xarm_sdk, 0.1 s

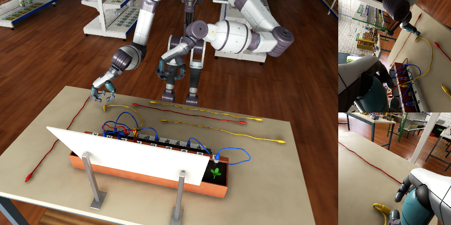R 664 -342 29, 25 10 -96, 28 -96 -3, 9, tips 24 37 134, 26 79 135, 9 55 93. L 689 23 246, 62 17 -77, -26 96 0, 12, tips 24 -35 133, 26 -81 135, 9 -54 93. Base. Camera 1590 177 861, -74 -13 -66, -20 98 4
right.set_servo_cartesian([663.7, -342.2, 29.5, -178.1, -15.5, 15.5])
right.set_gripper_position(67)
right.move_thumb(24.2, 37.2, 133.6)
right.move_index(26.0, 79.4, 135.4)
right.move_middle(8.7, 54.6, 93.3)
left.set_servo_cartesian([688.8, 23.1, 245.5, -179.8, 39.6, -164.6])
left.set_gripper_position(89)
left.move_thumb(24.4, -35.0, 133.4)
left.move_index(25.9, -81.5, 135.5)
left.move_middle(8.7, -54.1, 93.1)
base.move(0.0, 0.0, 0.0)

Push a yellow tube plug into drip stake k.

right.set_servo_cartesian([670.3, -338.8, 15.8, -177.5, -21.2, 16.0])
right.set_gripper_position(66)
right.move_thumb(23.9, 36.8, 133.6)
right.move_index(25.8, 79.9, 135.4)
right.move_middle(8.7, 54.5, 93.6)
left.set_servo_cartesian([689.0, 22.7, 245.3, -180.0, 39.6, -164.6])
left.set_gripper_position(87)
left.move_thumb(24.4, -34.7, 133.5)
left.move_index(25.9, -81.6, 135.5)
left.move_middle(8.7, -54.1, 93.0)
base.move(-0.1, 0.1, 0.0)
